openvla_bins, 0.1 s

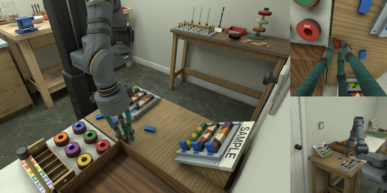R -67 146 653, 21 82 54, -20 -50 84, 26. Base. Camera 531, -1 -80 -59

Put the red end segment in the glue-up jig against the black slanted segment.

128 124 125 128 128 128 45 128 128 128
